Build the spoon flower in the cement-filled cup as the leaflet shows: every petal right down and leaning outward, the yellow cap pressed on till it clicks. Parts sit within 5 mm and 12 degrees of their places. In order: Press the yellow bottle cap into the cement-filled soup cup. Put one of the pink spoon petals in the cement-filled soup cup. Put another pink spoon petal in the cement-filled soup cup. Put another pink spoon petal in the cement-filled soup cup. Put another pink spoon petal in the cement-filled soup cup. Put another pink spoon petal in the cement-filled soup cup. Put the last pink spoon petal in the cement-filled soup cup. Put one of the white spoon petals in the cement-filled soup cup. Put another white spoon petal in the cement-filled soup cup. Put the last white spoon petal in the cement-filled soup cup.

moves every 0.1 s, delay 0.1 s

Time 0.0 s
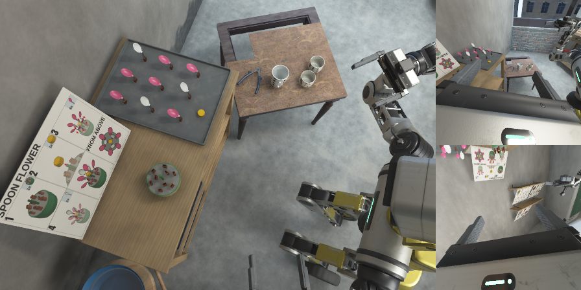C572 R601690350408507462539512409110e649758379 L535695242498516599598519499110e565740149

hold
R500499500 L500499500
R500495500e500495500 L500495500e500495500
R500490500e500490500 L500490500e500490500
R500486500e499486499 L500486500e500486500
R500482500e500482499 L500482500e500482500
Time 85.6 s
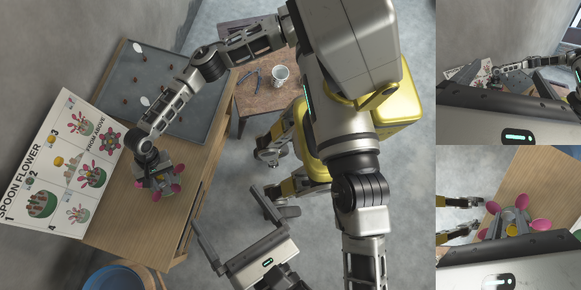C572 R457743292516591462407501463027e495689369 L503634266448516584585519549110e576678201

hold
hold
hold
R500496500e497495501
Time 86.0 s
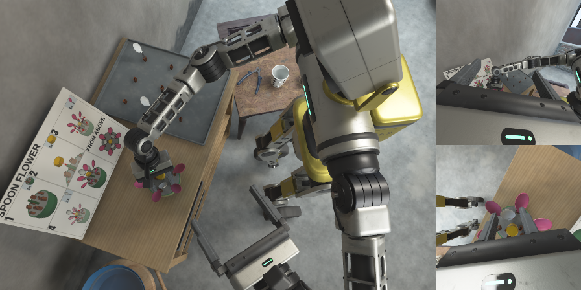C572 R457744293516591462407501463046e495690369 L503634266448516584585519549110e576678201

R500491500
R500485500
R500479500
R498479508501504500500
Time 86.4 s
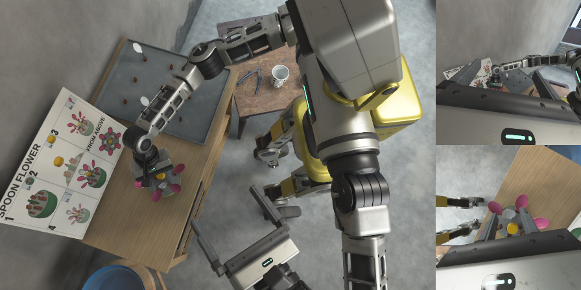C572 R458739293516591462407501463046e494687370 L503634266448516584585519549110e576678201

R493485522502511500500
R489494535503519500500
R487502543505528501500
R487507546507535500500
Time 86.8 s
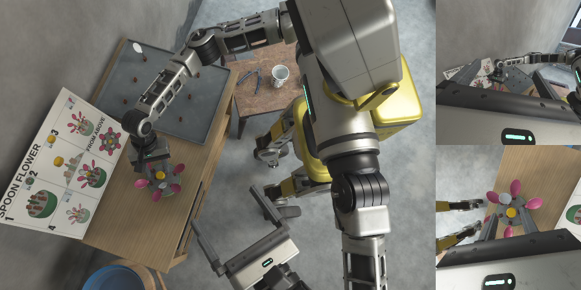C572 R454734304507593463401501484046e492686380 L503634266448516584585519549110e576678201

R486508545507539499500e503500536
R486508544507541498500
R487507542508541497500
R489508541508541496500
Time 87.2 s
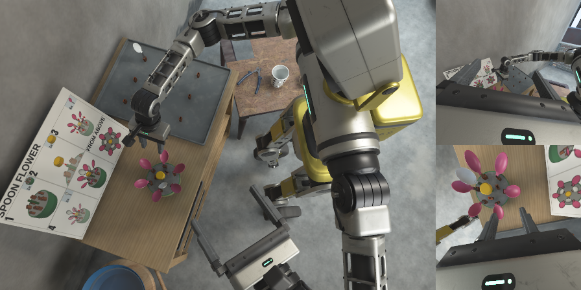C572 R448737324489596475410501543046e494687397 L503634266448516584585519549110e576678201

R489508541507541495500
R489508541505541494500
R488507541504541494500
R488507542504541493500
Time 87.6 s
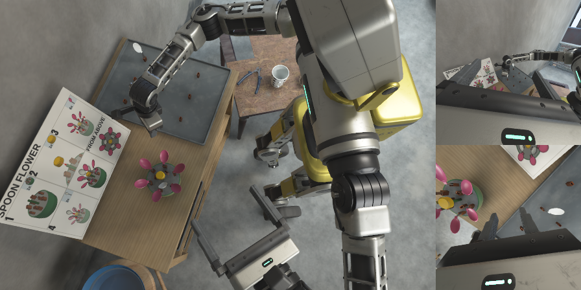C572 R444740342487599492452501588046e495688403 L503634266448516584585519549110e576678201

R488508544503541492500e502498509
R488509545501538493500
R487509545500534494500
R489511539500527495500
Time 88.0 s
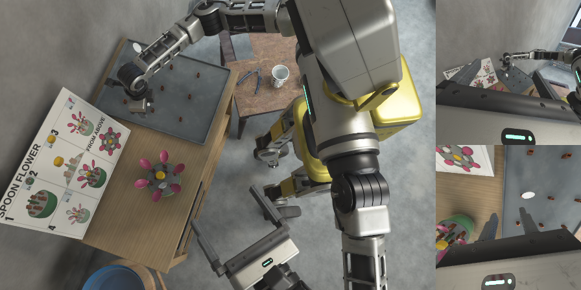C572 R438744361495600500509500600046e496688407 L503634266448516584585519549110e576678201

R492512529500518497500
R496510517500509498500
R498504507
hold
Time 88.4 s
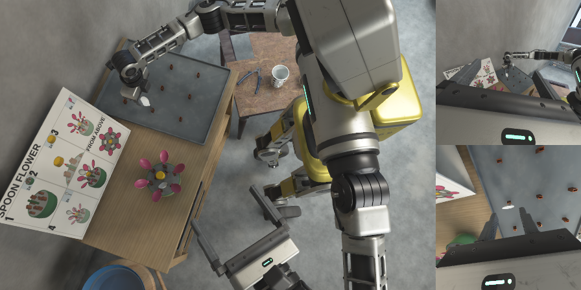C572 R436748373501600500533500595046e498689409 L503634266448516584585519549110e576678201

R500499499500500501500
hold
hold
R500511500
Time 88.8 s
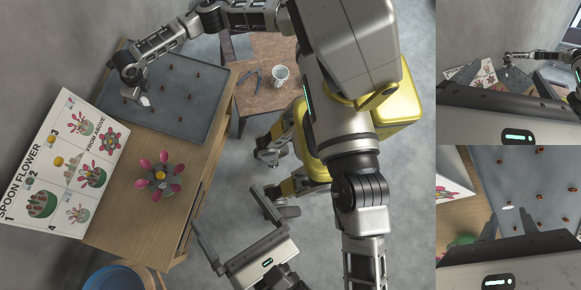C572 R436748372500600500533500595046e498689409 L503634266448516584585519549110e576678201

R499521500500501500500
R500523499
R500518500
R500512500
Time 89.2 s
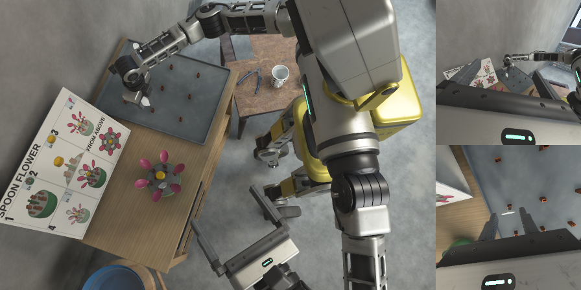C572 R436756372500600500534500594046e498692407 L502634266448516584585519549110e576678201

R500507500
R500503500
hold
R500500500500500500460
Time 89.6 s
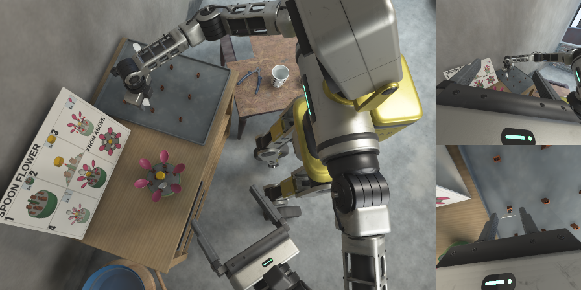C572 R436759372500600500533500594046e498693406 L503634266448516584585519549110e576678201

R500500500500500500460
R500500500500500500471
hold
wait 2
R500495500
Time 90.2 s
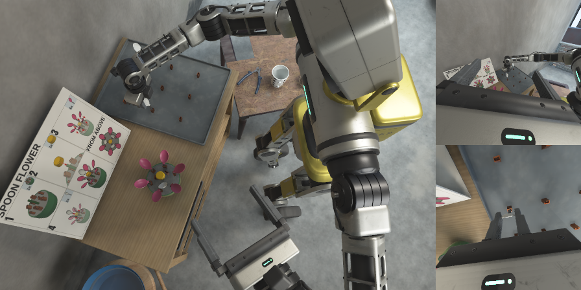C572 R436759372500600500533500594027e498693406 L503634266448516584585519549110e576678201

R500489500
R500482500
R500477499500498499500
R502472495500488499500e496486505
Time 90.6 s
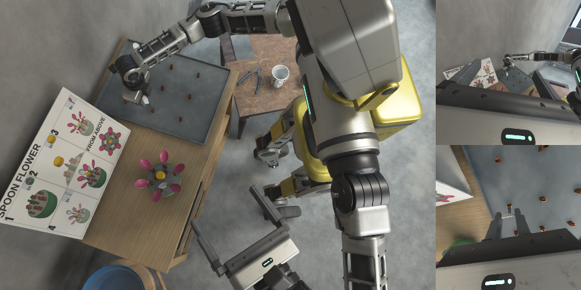C572 R436753372500600500533500594027e498692407 L503634266448516584585519549110e576678201

R504469490500477500500
R507474483500466500500
R509481478500459500500
R509487476500456500500
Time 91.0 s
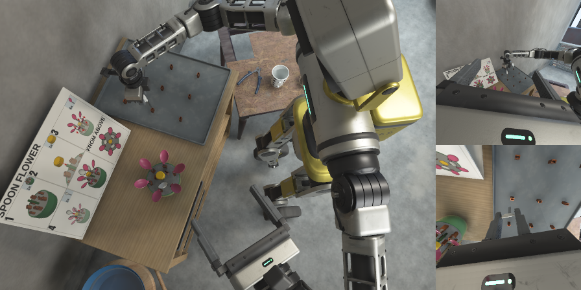C572 R438741367500600500493500600027e497686409 L503634266448516584585519549110e576678201

R508490477500456500500
R508492478499456500500
R508494479499456500500e496493494
R508495479500456500500e496493493
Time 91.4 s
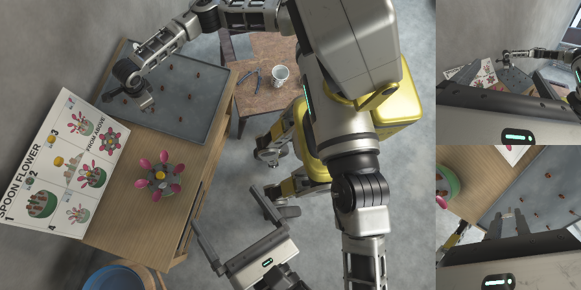C572 R441737357500600499433500574027e495684406 L503634266448516584585519549110e576678201

R508495480500456501500e495494492
R508495480499456500500
R507495481499456500500
R507495481499456500500
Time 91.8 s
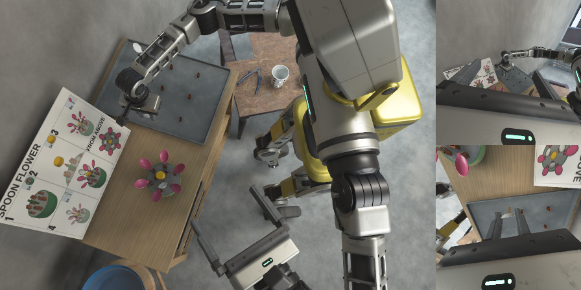C572 R445735348500600498401500516027e493682403 L503634266448516584585519549110e576678201

R507495481499456500500
R507495481500456500500
R507495482500456500500
R508495481500456500500
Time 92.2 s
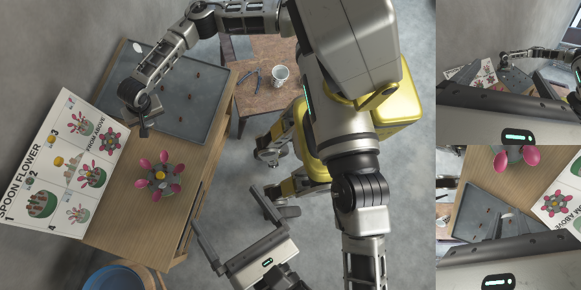C572 R448733339501600498413500451027e491680398 L503634266448516584585519549110e576678201

R508495481499456500500e496492488
R507495481499456500500
R507495480500456499500
R508495479500456499500
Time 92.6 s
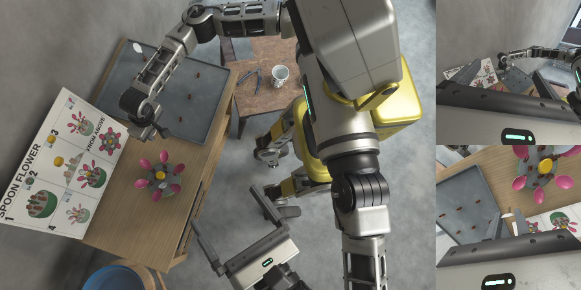C572 R451730331502600499463500407027e490677393 L503634266448516584585519549110e576678201

R508494479500456500500
R509495478500456500500
R510495476500456500500
R511497473500456500500
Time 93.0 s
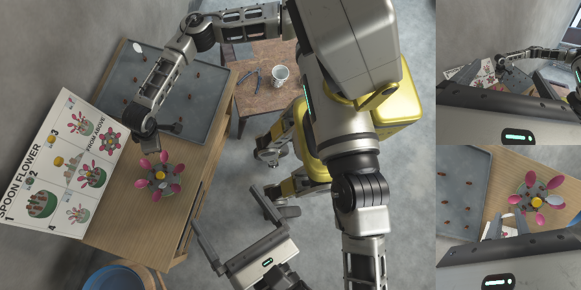C572 R455728321503600501529500404027e489675384 L503634266448516584585519549110e576678201

R511501471500458499500e501493473
R509509476500467499500
R506515483500479500500
R503512492499490500500
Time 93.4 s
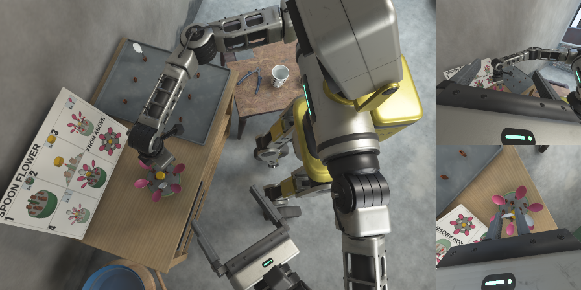C572 R459730310503600503575500434027e489673374 L503634265448516584585519549110e576678201

R501504498499497500500
hold
R500499500500500500500
R500501500
R500507499
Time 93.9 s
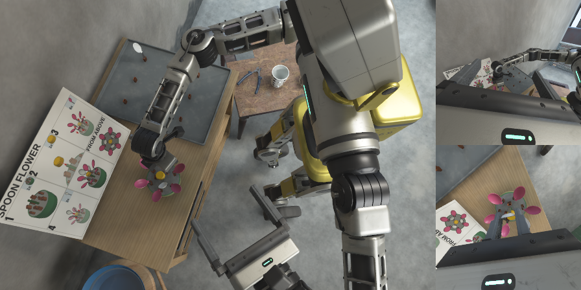C572 R459732309503600503578499438027e490675372 L503634266448516584585519549110e576678201

R500514499
R500516499
R500516500
R500515500
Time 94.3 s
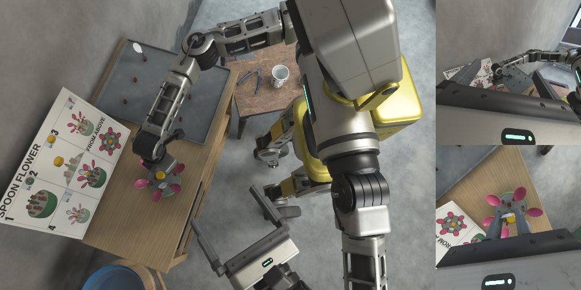C572 R459737308503600503578499438027e490677371 L503634266448516584585519549110e576678201

R500513500
R500510500500500501500
R500508500
hold
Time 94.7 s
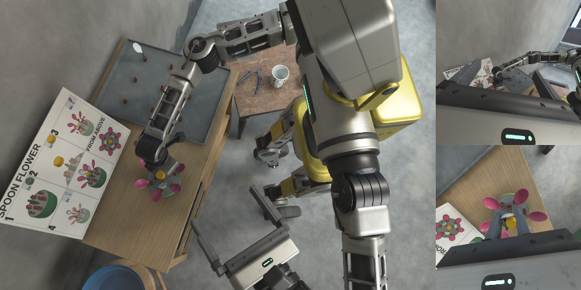C572 R459743308502600503578500438027e491680370 L503634266448516584585519549110e576678201

hold
hold
R500500500500500500519
hold
hold
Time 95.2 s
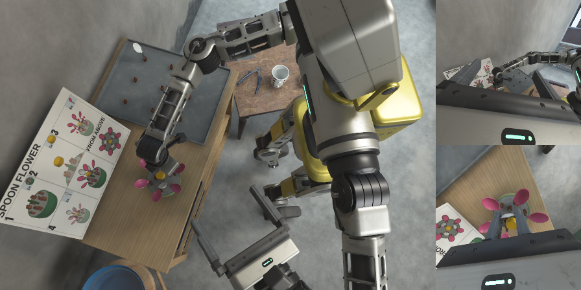C572 R459744308502600503578500438032e491681370 L503634266448516584585519549110e576678201

hold
R500497500
R500492500
R500485500
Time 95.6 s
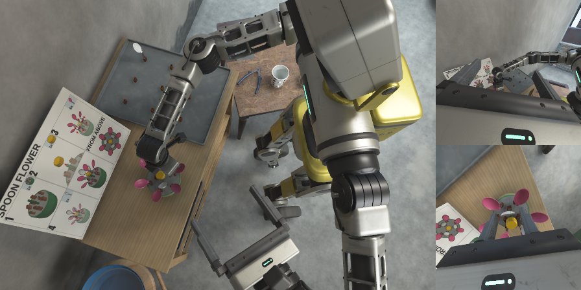C572 R459743308502600503578500438046e491680370 L503634266448516584585519549110e576678201

R500479500
R497479509501505499500
R493484524501515499500
R489491538502526498500
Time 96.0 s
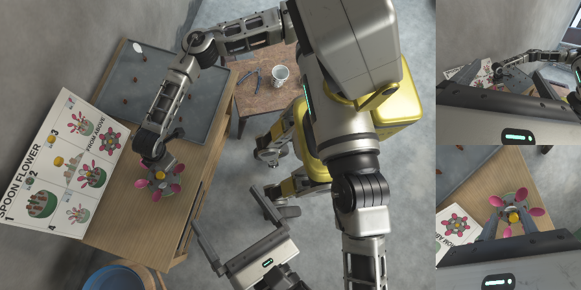C572 R458734311503600503574500433046e490677372 L503634265448516584585519549110e576678201

R487499547502535497500
R486504548502541496500e500502535
R487506547502544495500e501502532
R487505543501545495500e503504530
